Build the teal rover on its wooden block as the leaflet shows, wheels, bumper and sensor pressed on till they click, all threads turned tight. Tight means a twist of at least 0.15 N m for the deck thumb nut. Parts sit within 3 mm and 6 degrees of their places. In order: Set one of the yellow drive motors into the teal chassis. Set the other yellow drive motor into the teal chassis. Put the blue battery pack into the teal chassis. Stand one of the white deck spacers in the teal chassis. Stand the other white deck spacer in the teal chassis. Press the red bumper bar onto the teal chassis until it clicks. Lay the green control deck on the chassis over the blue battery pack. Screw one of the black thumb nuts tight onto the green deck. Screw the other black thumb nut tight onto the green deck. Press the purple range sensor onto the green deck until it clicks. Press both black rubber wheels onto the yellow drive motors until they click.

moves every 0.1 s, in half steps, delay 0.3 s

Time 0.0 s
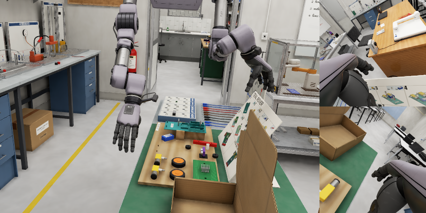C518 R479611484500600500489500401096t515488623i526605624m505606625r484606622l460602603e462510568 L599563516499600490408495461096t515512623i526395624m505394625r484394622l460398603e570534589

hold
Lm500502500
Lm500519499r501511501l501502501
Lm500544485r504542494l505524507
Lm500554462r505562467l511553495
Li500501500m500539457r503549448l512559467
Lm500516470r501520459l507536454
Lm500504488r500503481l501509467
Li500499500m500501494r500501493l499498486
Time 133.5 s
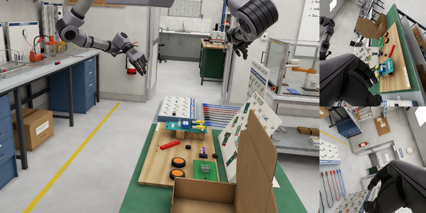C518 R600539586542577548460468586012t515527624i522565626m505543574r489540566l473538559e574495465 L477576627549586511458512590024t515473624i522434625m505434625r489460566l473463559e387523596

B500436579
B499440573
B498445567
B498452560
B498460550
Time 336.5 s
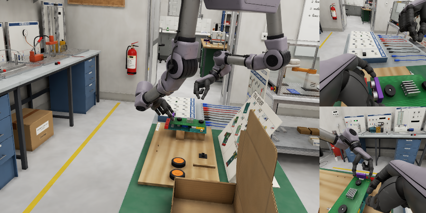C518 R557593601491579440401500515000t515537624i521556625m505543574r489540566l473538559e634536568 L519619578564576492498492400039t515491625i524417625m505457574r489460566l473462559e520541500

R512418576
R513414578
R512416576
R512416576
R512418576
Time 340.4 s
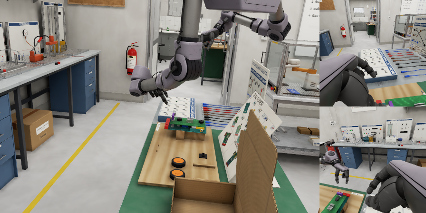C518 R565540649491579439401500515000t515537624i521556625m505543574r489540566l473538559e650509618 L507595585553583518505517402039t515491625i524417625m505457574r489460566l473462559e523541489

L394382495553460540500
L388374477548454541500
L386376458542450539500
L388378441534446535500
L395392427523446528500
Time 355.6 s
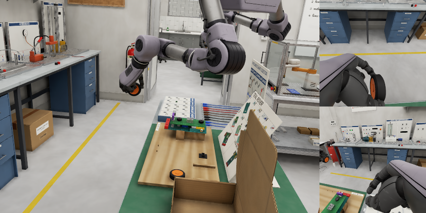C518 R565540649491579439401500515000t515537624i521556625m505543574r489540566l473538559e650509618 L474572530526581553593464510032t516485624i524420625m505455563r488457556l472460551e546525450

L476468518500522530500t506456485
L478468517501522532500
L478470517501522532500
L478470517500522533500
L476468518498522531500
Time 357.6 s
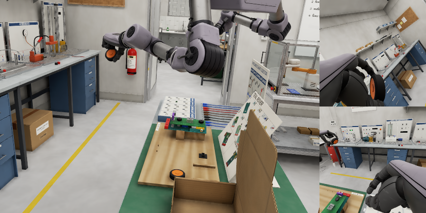C518 R565540649491579439401500515000t515537624i521556625m505543574r489540566l473538559e650509618 L448540547460578548552563442032t514484624i524420625m505455563r488457556l472460551e529526447

hold
B500501499
B500502495
B501504490
B501507484
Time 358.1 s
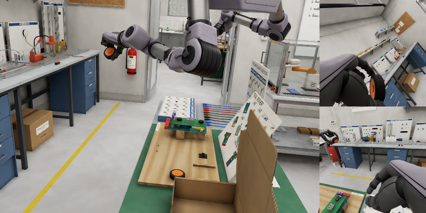C518 R565540649491579439401500515000t515537624i521556625m505543574r489540566l473538559e650509618 L447539548458576549549564441032t514484624i524420625m505455563r488457556l472460551e528526446

Lt509456484 B501509478
B502511473
B502513468
B503516463
B503518457
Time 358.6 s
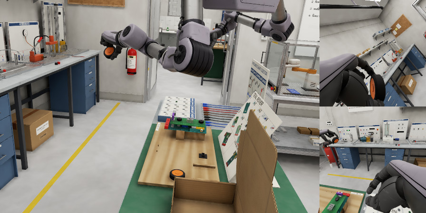C518 R570540647487579440402500521000t515537624i521556625m505543574r489540566l473538559e653509611 L446539554461577552545564438032t516485624i524420625m505455563r488457556l472460551e520526447

B503519453
B504521448
B504523444
B505525439
B505526436
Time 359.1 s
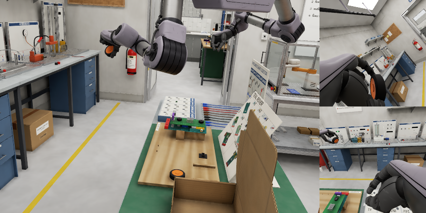C518 R581540641477579443407500537000t515537624i521556625m505543574r489540566l473538559e657508592 L444539569470577557535564432033t516485624i524420625m505455563r488457556l472460551e500526452

B506528432
Lt506456485 B506530428
B506531426
B506532423
B507533419
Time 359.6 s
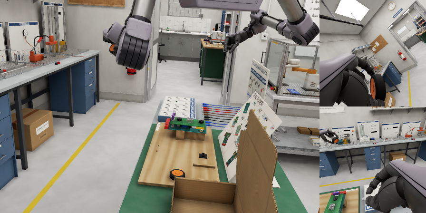C518 R596540629464579450419500558000t515537624i521556625m505543574r489540566l473538559e658508563 L446539591485576563518564426033t516485624i524420625m505455563r488457556l472460551e472526465

B507533418
B507535414
B507535414
B508536412
B508537411
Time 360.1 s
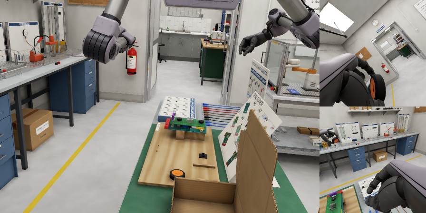C518 R609540612452579461437500577000t515537624i521556625m505543574r489540566l473538559e653508535 L454539615501576564497564424032t515485624i524420625m505455563r488457556l472460551e449526483

B508536412
B508536411
B508537408
B508537409
B508537411
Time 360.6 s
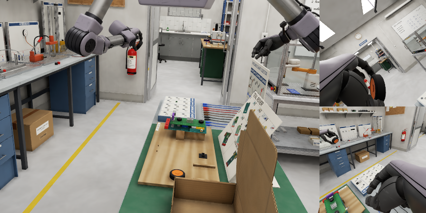C518 R618540585442579480467500595000t515537624i521556625m505543574r489540566l473538559e630508495 L474539641524577560471564429032t515485624i524420625m505455563r488457556l472460551e422526523

B507535414
B507535415
B507534417
B507534418
B507532421
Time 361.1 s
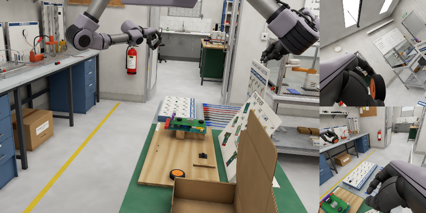C518 R617540559438579500499500600000t515537624i521556625m505543574r489540566l473538559e601508469 L499539658541577549450564442032t515485624i524420625m505455563r488457556l472460551e412526562

B507531423
B506530427
B505529430
B505527434
B505525437
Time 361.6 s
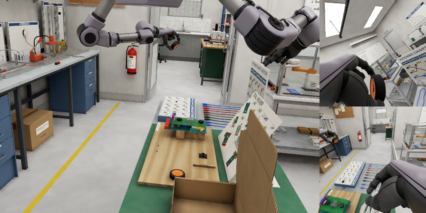C518 R610540537441579517528500596000t515537624i521556625m505543574r489540566l473538559e569508456 L525539666554576535436564459032t515485624i524420625m505455563r488457556l472460551e414526599

B505524442
B504522447
B503520451
B503518457
B503516461
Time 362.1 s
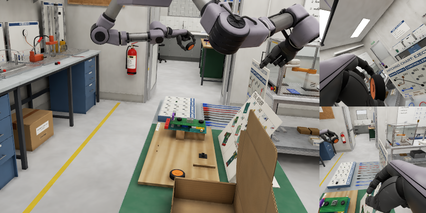C518 R600540522446579530548500587000t515537624i521556625m505543574r489540566l473538559e542508452 L546539667560576522428564474032t515485624i524420625m505455563r488457556l472460551e423526626

B502515465
B502512471
L499500498 B501510476
B501507482
B501505487
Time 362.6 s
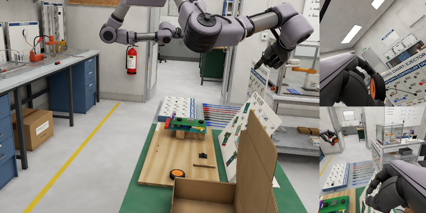C518 R593540514451579537560500580000t515537624i521556625m505543574r489540566l473538559e525508453 L559539665563577514425564484032t515485624i524420625m505455563r488457556l472460551e431526641

B501503493
hold
hold
hold
hold
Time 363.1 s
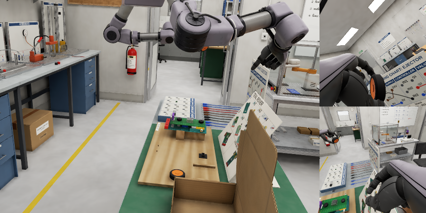C518 R590540511452579539563500578000t515537624i521556625m505543574r489540566l473538559e521509453 L563539664563576511425564487032t515485624i524420625m505455563r488457556l472460551e434526645

R489514496493504498500t500496500i500504500 Lt506456484i496550479
R476530491486510495500t500493500i501507500
R461546484478514491500t500490500i501510500
R453556481473518488500t500489500i501510500
R448562481472520486500t500489500i501511500
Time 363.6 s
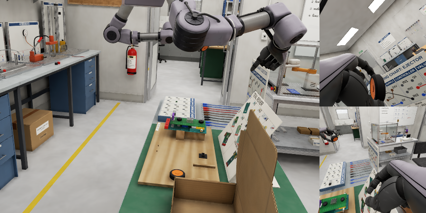C518 R588543510455581537565503576003t515534624i522560625m505543574r489540566l473538559e517507451 L563539664563576511425564487032t514484624i524420625m505455563r488457556l472460551e434526645

R447562483472520486500t500489500i501511500
R448562481470518487500t500489500i501511500
R448562481470518487500t500489500i501510500
R447566483470520487500t500491500i501508500
R447566483472520486500t500494500
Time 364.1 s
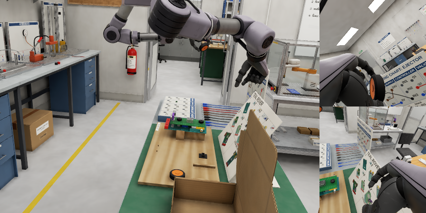C518 R576559505469593521578512562028t515517624i523577625m505543574r489540566l473538559e500499443 L563539664563577511425564487032t513484624i524420625m505455563r488457556l472460551e434526646

R448564481470520487500
R447566480469520488500
R448568481469520488500
R447570480469520488500
R448568481470520487500 Lt509456485
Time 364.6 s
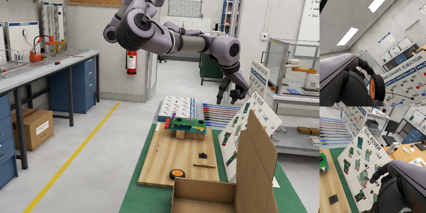C518 R563576499482598500589516543042t515508625i524585625m505543574r489540566l473538559e475514459 L563539664563576511425564487032t513484624i524420625m505455563r488457556l472460551e434526645

R446568481468520487500
R447570483468520487500
R447572483469522488500
R448570481469520488500
R447570483469520488500
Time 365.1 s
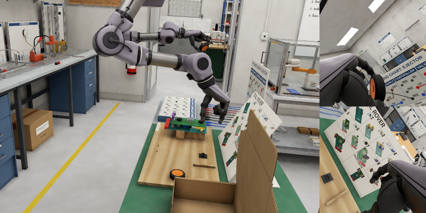C518 R550593493492597476597513521042t515507625i524585625m505543574r489540566l473538559e453523490 L563539664563576511425564487032t515484624i524420625m505455563r488457556l472460551e434526645

R448572484469520488500
R451572485470520487500
R450572483470518487500
R450570483469518486500
R454566482471520484500
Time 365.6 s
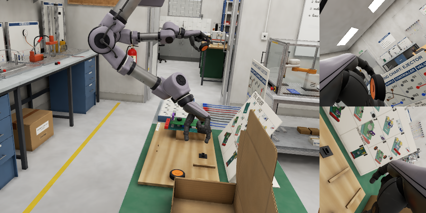C518 R536611487495588452600506500042t515507625i524585625m505543574r489540566l473538559e447523504 L563539664563576511425564487032t515485624i524420625m505455563r488457556l472460551e434526645

R457564483473518488500
R464554485477516490500
R472540489484512492500
R484520495492506496500
hold
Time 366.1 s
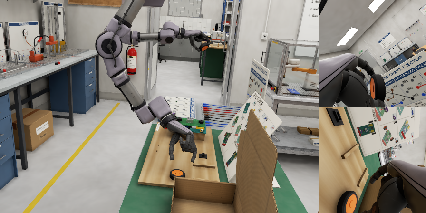C518 R524627482494573432598493484042t515507625i524585625m505543574r489540566l473538559e455529507 L563539664563576511425564487032t515485624i524420625m505455563r488457556l472460551e434526645

hold
hold
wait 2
R502500499
hold
hold
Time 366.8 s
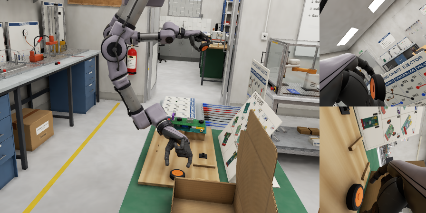C518 R522630481494571430598491482042t515507625i524585625m505543574r489540566l473538559e457530508 L563539664563576511425564487032t515485624i524420625m505455563r488457556l472460551e434526645

hold
R500512493
R498526487
R498534484499500498500
R500534487
R500528490
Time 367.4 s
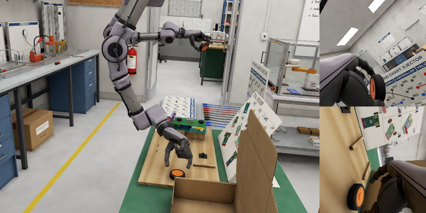C518 R522632479494571430598491482042t515507625i524585625m505543574r489540566l473538559e459531507 L563539664563576511425564487032t515485624i524420625m505455563r488457556l472460551e434526645

R500522490
hold
hold
hold
Rt500502500i500497500
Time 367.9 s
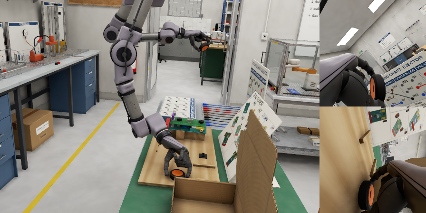C518 R522638477494570429598490482042t515507625i524585625m505543574r489540566l473538559e466534506 L563539664563576511425564487032t515485624i524420625m505455563r488457556l472460551e434526645

Rt500506500i499494500
Rt500509500i499491500
Rt500510500i499490500
Rt501505500
Rt502524496i498475495m500500497r500501498l500500498
Rt504541488i497460486r500500497
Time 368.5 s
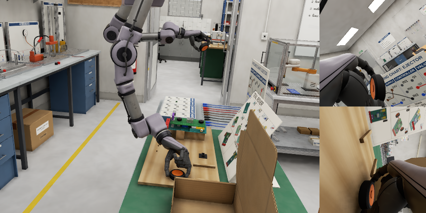C518 R522638477494571429598490482034t514512625i523579626m505543574r489540566l473538559e466534506 L563539664563576511425564487032t515485624i524420625m505455563r488457556l472460551e434526645

Rt505546485i496456482m500500497r500500497l500500497
Rt507548483i496453479m500500497r500500497
Rm500500497r500500497l500500498
Rt511546483m500500497r500500497l500500498
Rt512544484i496451479m500500497r500501497l500500498
hold
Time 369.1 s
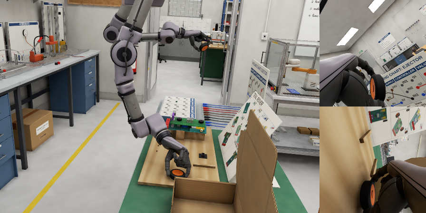C518 R522638477494571429598490482030t510516624i523579626m505543569r489540562l473538556e466534506 L563539664563576511425564487032t515485624i524420625m505455563r488457556l472460551e434526645

R500498500i496449478m500500497r500501497l500501498 L499502498
R500482507 L499516488497504502500
R502466513501500502500 L499536476491506504500
R506460521502506509500m500501498r500501499l500501499 L500556460485510506500
R514464525503512518500 L499570446480514510500
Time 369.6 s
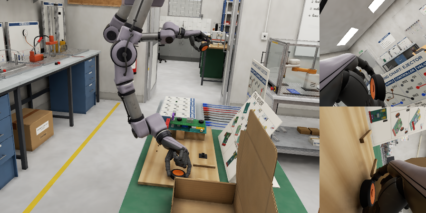C518 R522638477494570429598490482030t513517624i524581625m505543565r488542557l473538553e465533506 L563540663563577511424564487032t515485624i524420625m505455563r488457556l472460551e434527644

R518474531506518525500 L498578441477516510500
R517484530510520530500m500501500r500501500l500501499 L497582440477518510500
R519490528514520532500 L497584440477518510500
R520492527516518531500 L498582441478518511500
R520492527517516530500 L497584440477518512500
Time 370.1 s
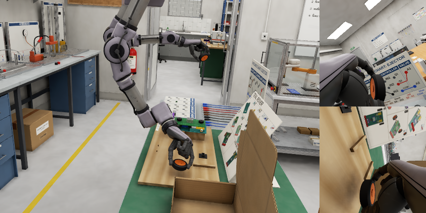C518 R524630482481571433597502474030t513517624i524581625m505544563r488543556l472539552e459531511 L562554652559581495420558486032t515485624i524420625m505455563r488457556l472460551e436530632

R519492528522514529500 L497586440476518511500
R519494528526514528500 L499588438476516511500
R519494526528512527500 L500584440477516512500
R519494526531510524500 L497586440477518512500
R518494527533508520500 L497586440477518510500
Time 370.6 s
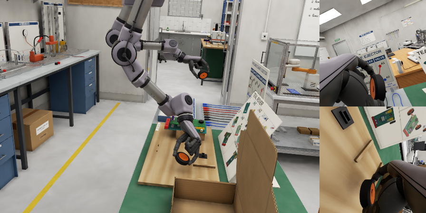C518 R527628491449571452586535462031t513517624i524581625m505545563r488543556l472540551e468535519 L561579634548581467412547489032t515485624i524420625m505455563r488457556l472460551e442533627

R518494527533508518500 L497588440477518510500
R519494526535508516500 L499588438477518512500
R519496526537506512500t510543484 L500588440477518512500
R515496524539506508500 L498586441478516511500
R514496525539506506500 L497586442478516511500
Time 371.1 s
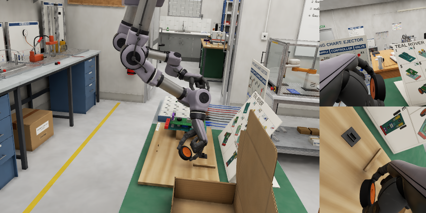C518 R531626499433570477574561470031t513517624i524581625m505545563r488543556l472540551e476538516 L561601616534576445407537494032t515485624i524420625m505455563r488457556l472460551e454537627

R515496524538504501500 L498584441478516511500
R515496524540504497500 L499566448484512509500
R512496523541506494500 L496548458492508506500
R510498523538506491500 L494528475
R514498525539506488500
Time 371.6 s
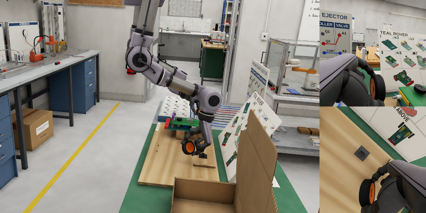C518 R535625508429570503570571491031t516517624i524581625m505545563r488543556l472540551e480538507 L560623600519566427404528500032t515485624i524420625m505455563r488457556l472460551e475541627

R512498526536506485500
R512498523535508484500
R511500524533510480500
R511500524532510476500 L500500500
R509500526528510474500
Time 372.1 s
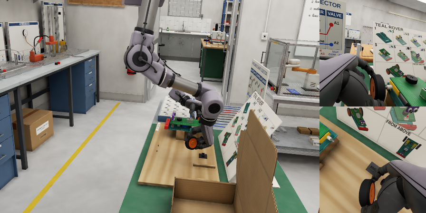C518 R539624516436571530576564512031t516517624i524581625m505545563r488543556l472540551e479536497 L559627595516565426404526502032t515485624i524420625m505455563r488457556l472460551e479541627

R508500524527512472500
R509500526526514471500t506543484
R508502524523516470500
R509502526520518470500
R509502528517518470500
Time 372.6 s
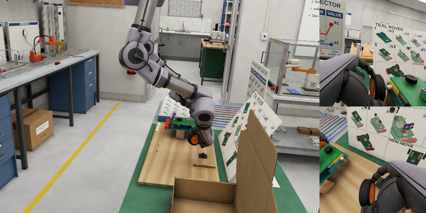C518 R542624523453572552588543520031t516517624i524581625m505545563r488543556l472540551e476534492 L559627595516565426404526502032t515485624i524420625m505455563r488457556l472460551e479541627

R507504530514520469500
R508504531513522468500
R507504532510526470500
R508502534508526471500
R506504535504528472500
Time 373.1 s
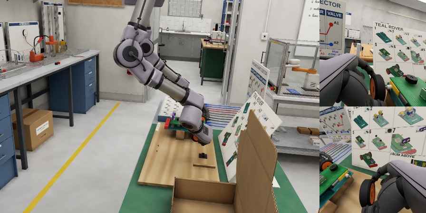C518 R546624531481570569598514512031t515517624i524581625m505545563r488543556l472540551e471533492 L559627595516565426404526502032t515485624i524420625m505455563r488457556l472460551e479541627

R511504534502530473500
R509506538502530476500
R513506538500530477500
R513512538498524484500
R510516537497516490500
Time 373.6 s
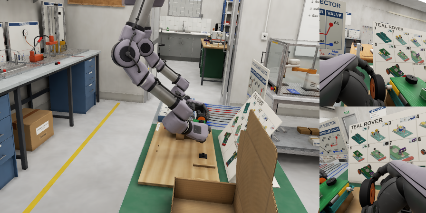C518 R550625542520566572598486485031t515517624i524581625m505545563r488543556l472540551e470534498 L559627595516565426404526502032t515485624i524420625m505455563r488457556l472460551e479541627

R506512525501508494500
hold
hold
R500498500
hold
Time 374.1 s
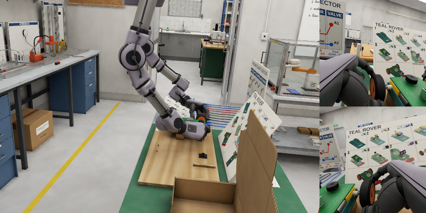C518 R553628550538563567592476470031t515517624i524581625m505545563r488543556l472540551e475537505 L559627595516565426404526502032t515485624i524420625m505455563r488457556l472460551e479541627

hold
R501502502497498500500 L502500499
R503502500496496498500 L503502498502502499500
R503502500496496498500 L505502496502504499500
R504502499497496500500 L505502496503504500500
